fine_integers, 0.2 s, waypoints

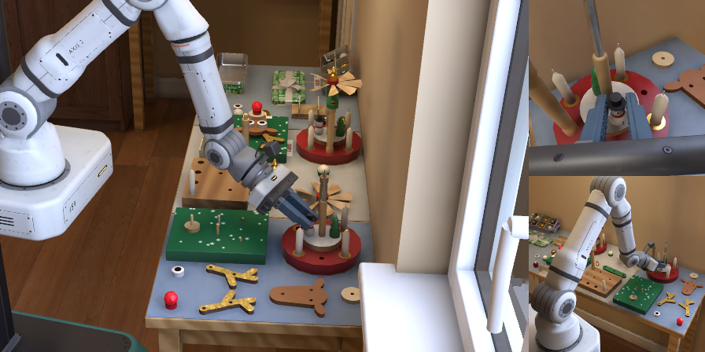R 672 -6 77, 85 -21 -49, -24 -97 0, 19. Camera 940 -1465 1052, -21 84 -51, 97 25 2
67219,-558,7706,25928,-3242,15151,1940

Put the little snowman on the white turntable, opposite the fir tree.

67235,-558,7680,25930,-3240,15149,3340
